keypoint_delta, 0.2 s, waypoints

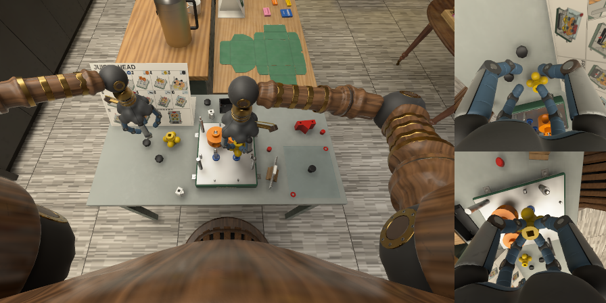R 43 697 376, 0 100 0, -85 0 -52, 28, tips 0 -25 178, 25 0 178, 0 23 178, -23 0 178. L -353 758 484, 1 100 0, -44 0 90, 52, tips 0 36 179, 36 0 178, 0 -36 179, -36 0 179. Base. Head 0 64. Camera 886, 0 90 44, 100 0 0

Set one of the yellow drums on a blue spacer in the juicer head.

R500511500488499493513499508t500523486i468499480m500468479r533500478 L500500500502500496498500504t500500500i500500500m500500500r500500500 B500500500
